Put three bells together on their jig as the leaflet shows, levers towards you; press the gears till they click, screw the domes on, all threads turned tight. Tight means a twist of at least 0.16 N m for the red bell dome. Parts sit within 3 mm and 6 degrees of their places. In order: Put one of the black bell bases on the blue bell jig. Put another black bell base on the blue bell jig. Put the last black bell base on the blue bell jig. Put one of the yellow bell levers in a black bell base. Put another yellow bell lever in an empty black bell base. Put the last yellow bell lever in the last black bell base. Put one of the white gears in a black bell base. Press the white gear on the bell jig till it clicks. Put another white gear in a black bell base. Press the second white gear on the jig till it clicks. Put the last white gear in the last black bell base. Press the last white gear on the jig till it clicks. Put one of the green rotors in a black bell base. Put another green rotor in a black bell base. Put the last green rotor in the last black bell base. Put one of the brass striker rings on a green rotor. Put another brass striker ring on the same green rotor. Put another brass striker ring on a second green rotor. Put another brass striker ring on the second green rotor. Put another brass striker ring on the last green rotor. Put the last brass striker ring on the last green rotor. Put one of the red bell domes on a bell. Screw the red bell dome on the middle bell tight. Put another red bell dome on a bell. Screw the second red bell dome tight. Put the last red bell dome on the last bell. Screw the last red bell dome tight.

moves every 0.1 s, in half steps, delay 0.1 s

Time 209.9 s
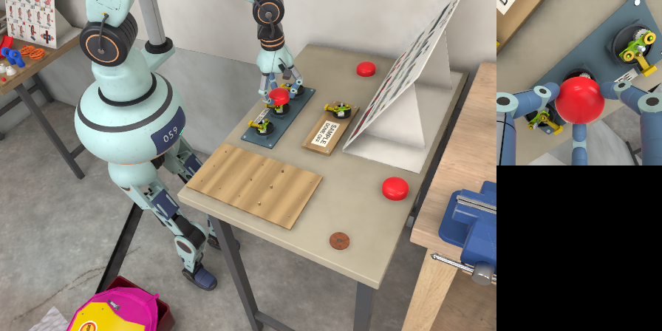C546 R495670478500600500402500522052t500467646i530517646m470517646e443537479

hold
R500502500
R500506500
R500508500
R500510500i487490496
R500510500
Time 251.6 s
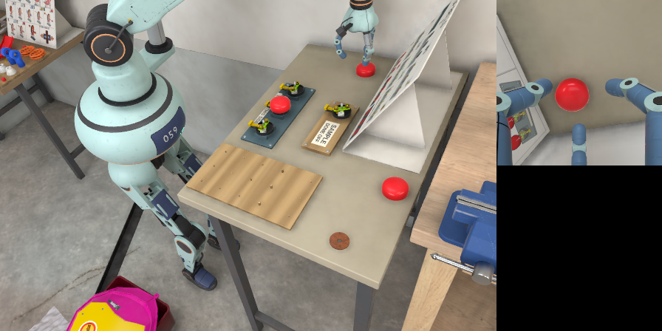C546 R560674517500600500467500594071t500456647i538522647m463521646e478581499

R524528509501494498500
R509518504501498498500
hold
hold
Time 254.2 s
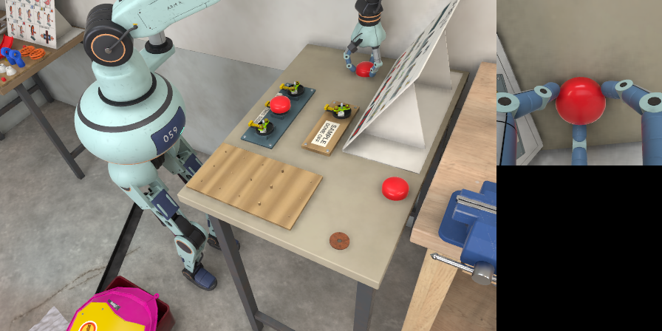C546 R562685518501600501465500594053t500467647i531518646m470518646e481591501

hold
hold
R498490499
R494478499
R477466493500494500500
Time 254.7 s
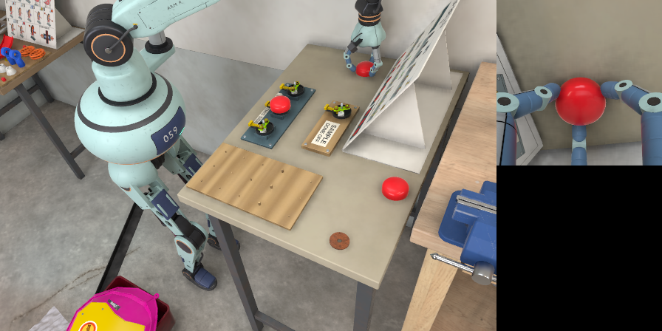C546 R561684517501600501465500594052t500468646i531518646m470517646e481589500

R457460484500486500500
R436454476500466500500
R419456470499446502500
R407460467499436502500
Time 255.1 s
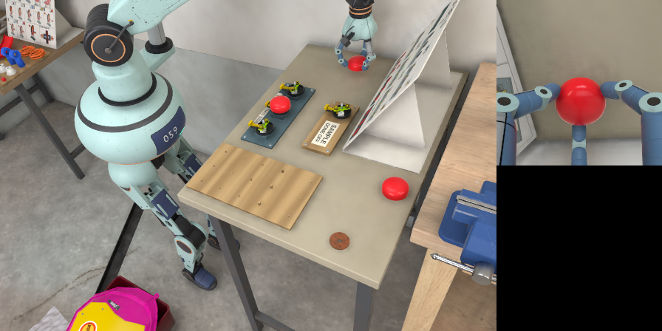C546 R551675513501600501448500585052t500468646i531518646m470517646e472569497

R402464464499430502500
R400466463499428502500
R402472464499430502500
R402482464499430502500
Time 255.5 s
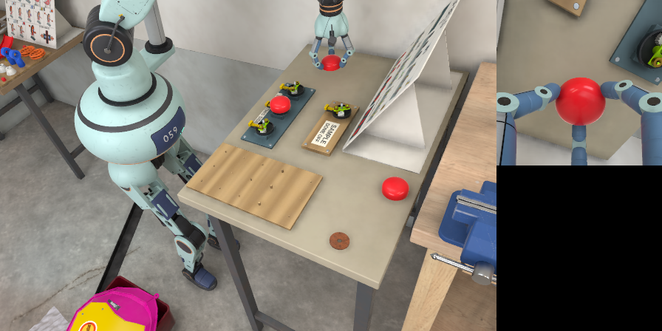C546 R529667506501600500412501548052t500468646i531518646m470517646e458550491

R406494466499432502500
R421510471499448502500
R437520479499466502500
R462522486501484503500
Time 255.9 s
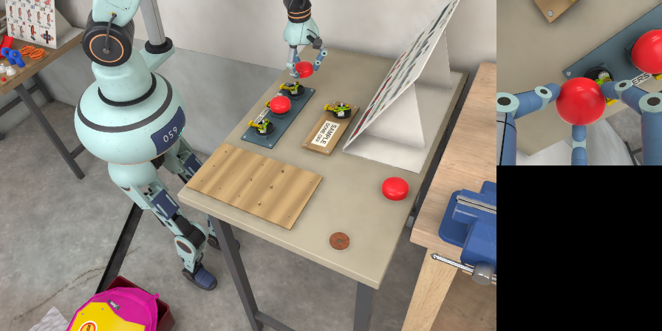C546 R510667499502600500400502506052t500468646i531518646m470517646e449541488

R483520494501494503500
R496512498
R500504500
hold
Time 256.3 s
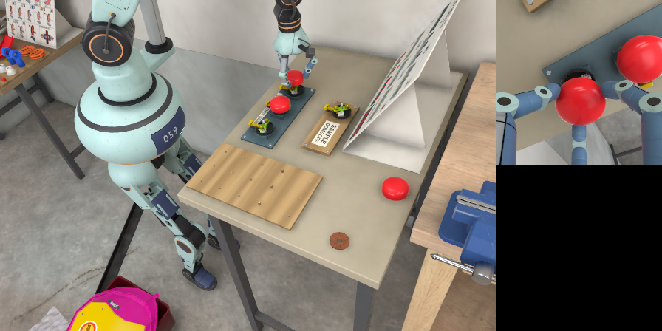C546 R507670497500600501400500500052t500468646i531518646m470517646e450542487

hold
R500502500
R500508500
R503510499
R503510499
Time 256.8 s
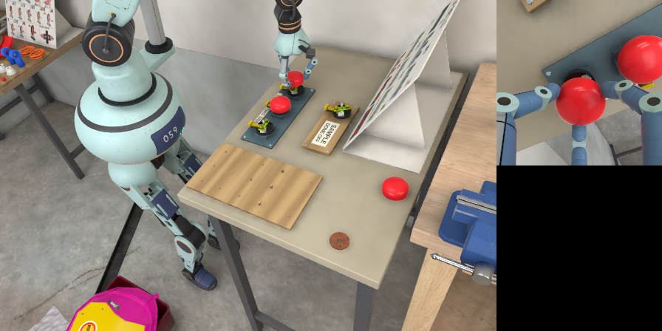C546 R507672497500600501400500501052t500468646i531518646m470517646e451543487

R500510500
R500512500
R500512500t500510497i485492495m514493495
R500510500
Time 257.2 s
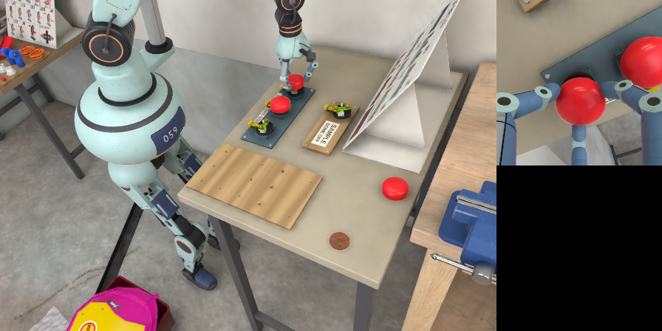C546 R507674497500600501400500501052t500468646i531518646m470517646e452544487

R500510500
R500510500
R500510500
R500506500
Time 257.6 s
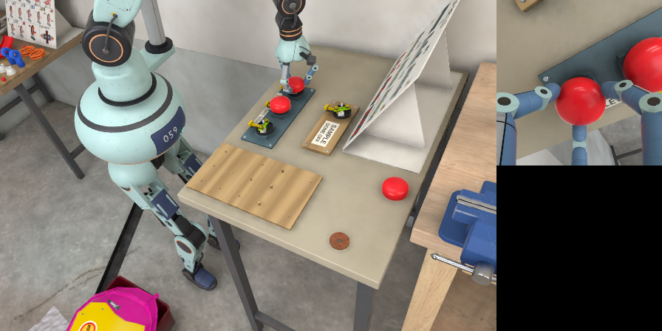C546 R507677497500600501400500501052t500468646i530518646m470517646e454545487

hold
R500500500
hold
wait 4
R500502500498550499500
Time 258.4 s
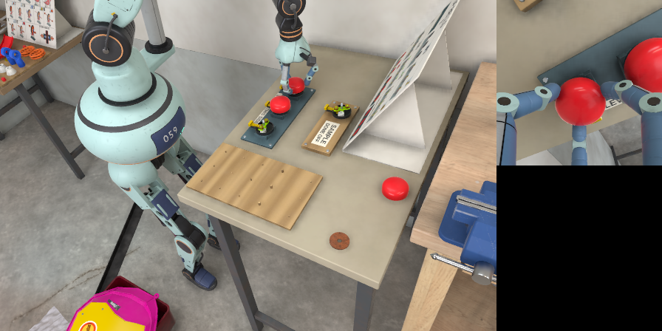C546 R507677497500600500400500506052t500468646i530518646m470517646e454545487

R500502500498598499500
R500502500500612500500
R500502500500616500500
R500502500500614500500
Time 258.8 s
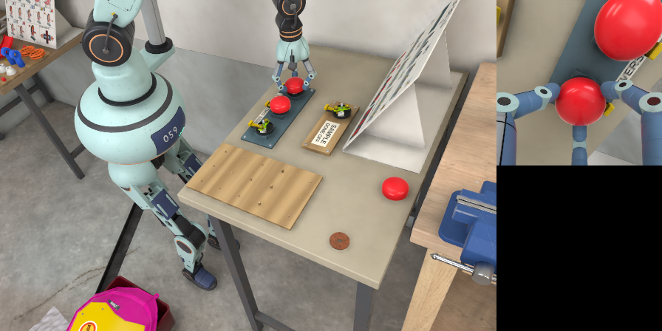C546 R507677497500600500431500572052t500468646i531517646m471517646e454545488

R500502500500616500500
R500502500500614500500
R502502501500614500500
R502500501498614499500
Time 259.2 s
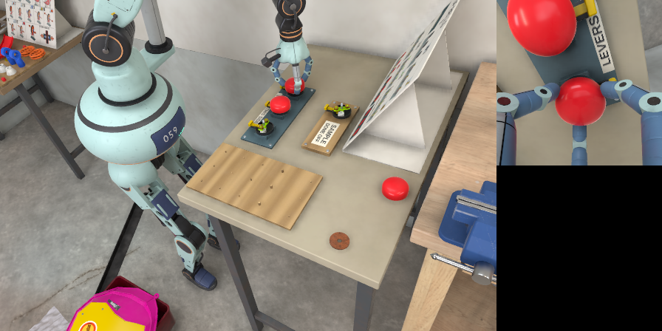C546 R507677497500600500511500599052t500467646i531517646m471517646e454545487

R502502501498614499500
R502502501501616498500i484494495m512492496
R502502501501616498500
R502502501500614500500
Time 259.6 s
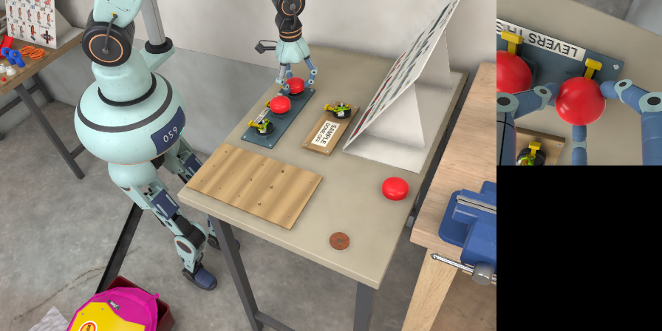C546 R507677497500600500583499556052t500467646i531517646m471517646e454545487

R503502499500614500500
R503500499498616499500
R503500499498616499500
R503502499500616500500
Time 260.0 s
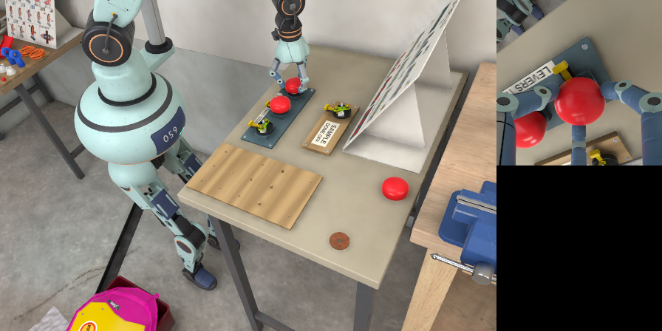C546 R507677497500600500596500472052t500467646i530517646m470516646e454545488

R503502499501614498500
R503502499498614499500
R503500499498616499500
R501502498500616500500
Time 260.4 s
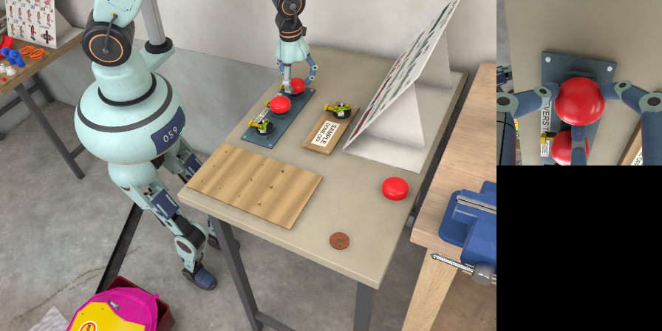C546 R507677497500600500531500405052t500467646i530518646m470516646e454545488

R501502498501616498500i486493496m514494496
R501500498498614499500
R501500498500614500500
R501502498500616500500
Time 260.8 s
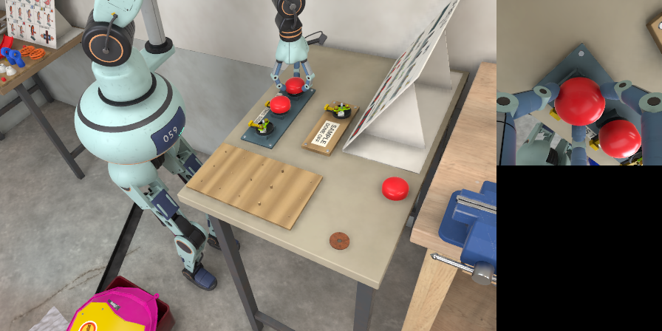C546 R507677497500600500456500410052t500467646i530517646m470517646e454545487

R500502500500610500500
R500502500500590500500
R500500500498562499500
R500500500498532499500
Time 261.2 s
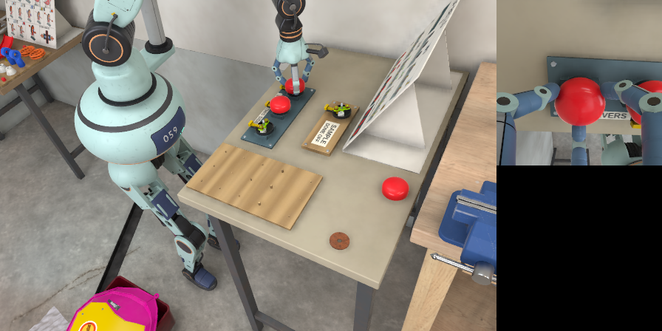C546 R507677497501600500410501457052t500467646i530517646m470517646e454545488

R500502500500510500500
hold
hold
R501500498t500506498i493496498m507496498
R501500498500498500500t500499500i500500501m501500500
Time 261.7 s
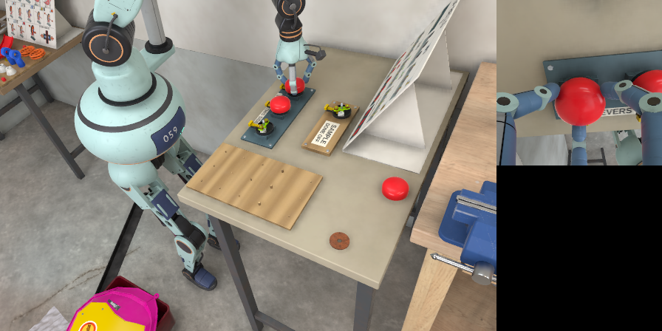C546 R507677497500600500408500461052t500467646i530518646m470517646e454545488

R501502498500494500500t500498500i502501500m498501500
R501502498500484500500t500496500i504502500m497502500
R501500498500448500500
R500500500500408500500i501501500
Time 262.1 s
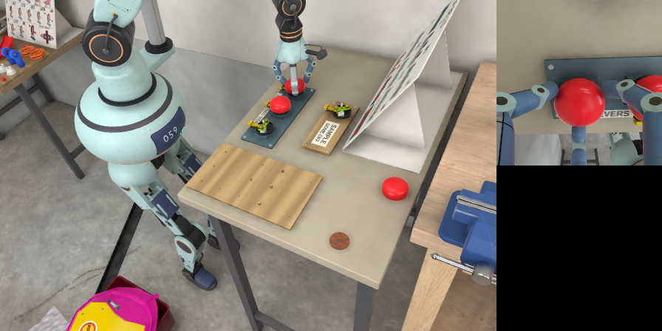C546 R507677497500600500417500444060t500463646i534519646m466519646e454545487

R500500500500390500500t500499500
R500500500500386500500t500498500
R500500500500386500500i501500500
R500500500500386500500m499501500
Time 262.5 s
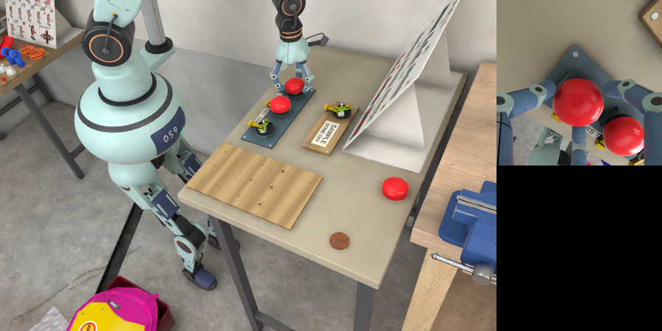C546 R507677497501600500497500400062t500461646i534520646m466519646e454545488

R500500500502386501500
R500500500501386503500
R500500500500388500500
R500500500500384500500
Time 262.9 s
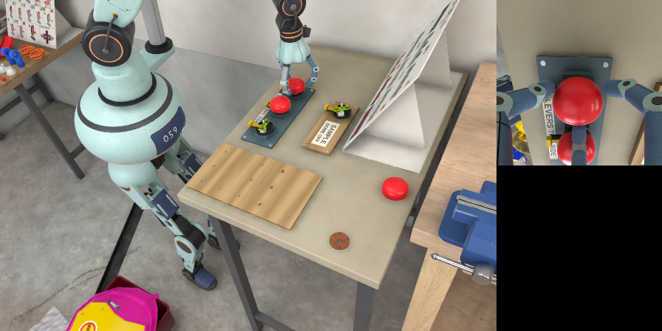C546 R507677497500600500567500426063t500461646i534520646m465520646e454545487

R500500500500386500500
R500500500500386500500
R500500500500386500500
R500500500500386500500
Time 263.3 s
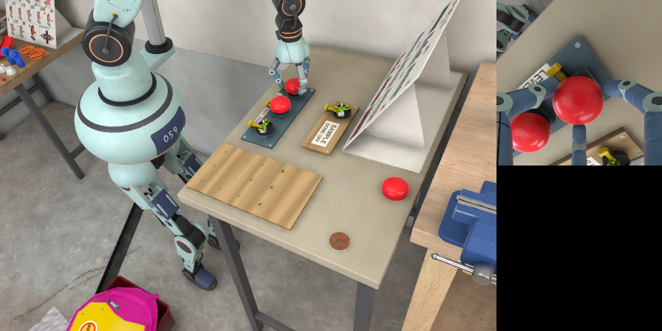C546 R507677497501600500600499503063t500461646i534520646m465520646e454545487

R500500500500386500500
R500500500499386502500
R500500500499386502500
R500500500500388500500
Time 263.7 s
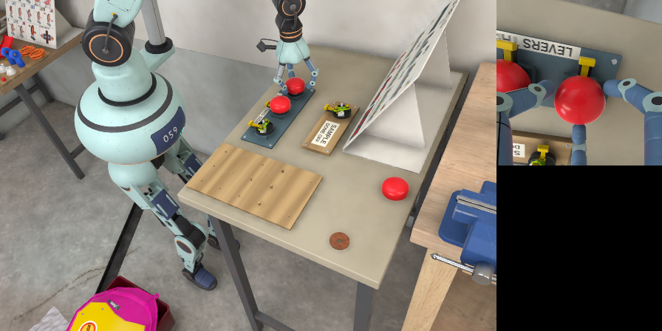C546 R507677497500600500554500584063t500461646i534520646m465520646e454545487

R500498500500388500500
R500498500500386500500
R500500500500388500500
R500500500500384500500
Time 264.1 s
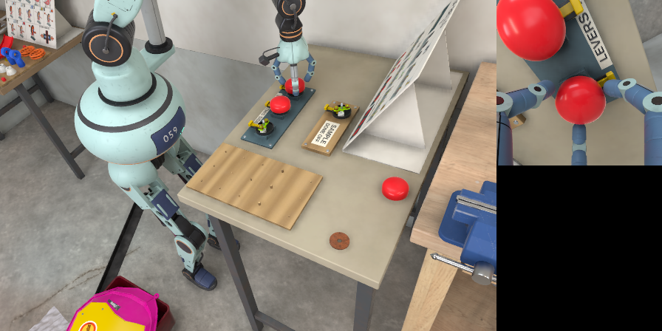C546 R507677497501600500482500598063t500461646i534520646m465520646e454545487

R500500500500384500500
R500500500500386500500
R500500500500388500500
R500500500500392500500
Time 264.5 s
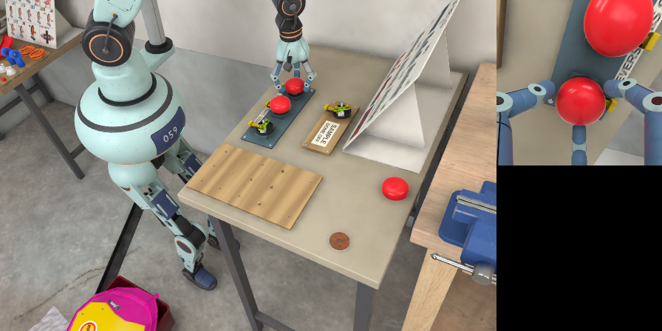C546 R507677497501600500413500549063t500461646i534520646m465520646e454545487

R500500500500410500500
R500500500500436500500
R500500500500466500500
hold
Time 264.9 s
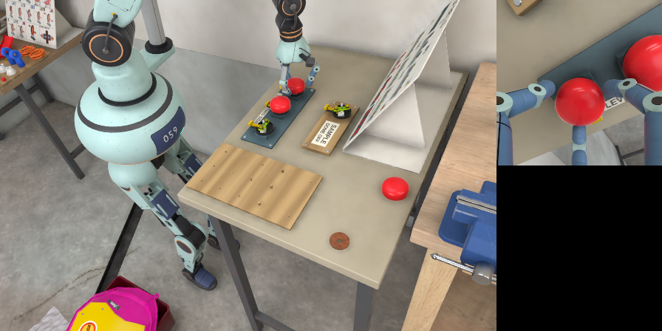C546 R507677497500600500400500501063t500461646i534520646m465520646e454545487

hold
R499500502500502500500t500504500i496498500m504498500
hold
R499500502500506500500t500504500i496498500
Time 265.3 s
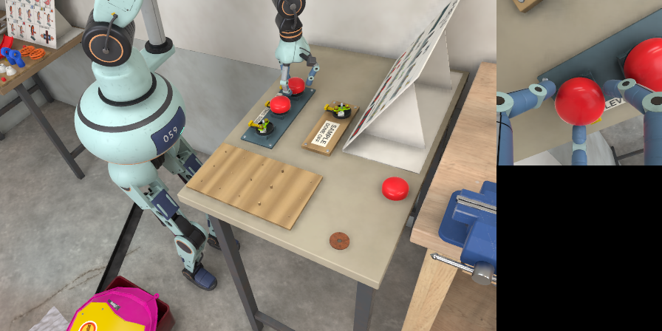C546 R507677497500600500400500501058t500464646i532518646m468519646e454545488

R500500500500516500500t500504500i496498500m504498500
R500500500500554500500t500504500i500501500m500500501
R500500500500592500500t500502499i497498499m503498499
R500500500500610500500t500505498i491495497m508494497
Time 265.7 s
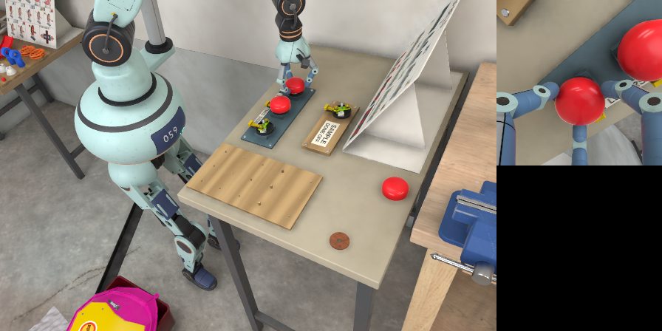C546 R507677497500600500413500549055t500466646i531518646m469518646e454545488

R500500500500614500500t500509497i485492495m514491495
R500500500500614500500t500510498
R500500500500614500500t500510497
R500500500500614500500
